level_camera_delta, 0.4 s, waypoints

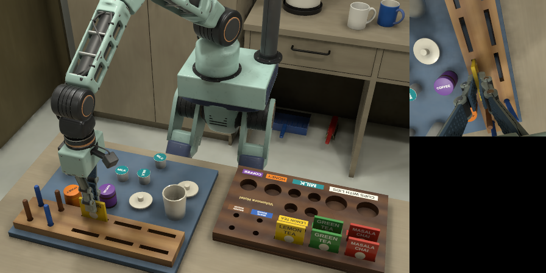R -261 875 876, 1 100 0, -30 0 -95, 6. Base. Camera 965, 0 61 79, 100 0 0

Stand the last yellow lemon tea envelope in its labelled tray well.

R521451500500500500501
